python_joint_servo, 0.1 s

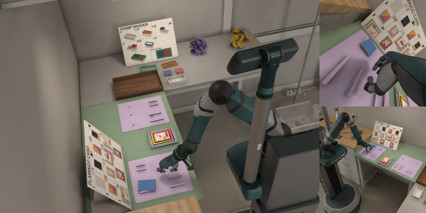R joints -70 41 124 -24 -16, 225 472 23, 18 0 -98, 12 99 2, 12, tips 18 27 107, 18 66 108, 7 43 74. Torso joints 670. Base. Camera -750 608 1360, 74 -10 -67, -21 -97 -9
arm.servo_j([-1.225, 0.716, 2.157, -0.414, -0.280])
arm.gripper.move(0.012)
arm.move_thumb(0.018, 0.027, 0.107)
arm.move_index(0.018, 0.066, 0.108)
arm.move_middle(0.007, 0.043, 0.074)
torso.move(0.670)
base.move(0.000, 0.000, 0.000)

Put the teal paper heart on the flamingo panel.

arm.servo_j([-1.224, 0.717, 2.155, -0.413, -0.279])
arm.move_thumb(0.017, 0.028, 0.107)
arm.move_middle(0.007, 0.043, 0.075)
base.move(0.037, 0.000, 0.002)
